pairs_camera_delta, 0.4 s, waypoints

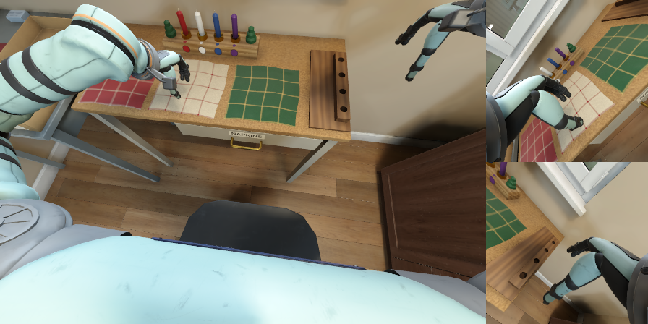R 338 -217 353, 3 32 95, 12 -94 31, 81, tips 13 -10 103, 18 89 104, 3 90 105. L -159 -196 441, 3 31 95, -23 93 -30, 44, tips 12 -11 105, 18 -67 105, 4 -68 105. Base. Head 7 59. Camera 1260, -3 -32 -95

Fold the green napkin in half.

R: position x=+1 y=-4 z=+4 rotation rx=-0.3 ry=-0.1 rz=+0.0 | L: position x=+1 y=-4 z=+4 rotation rx=-0.3 ry=-0.1 rz=+0.0 grip=+1 thumb thumb_x=+0 thumb_y=+1 thumb_z=+0 index index_x=+0 index_y=-1 index_z=+0 middle middle_x=+0 middle_y=+0 middle_z=+0 | base forward=+1 left=-1 turn_left=+0.0
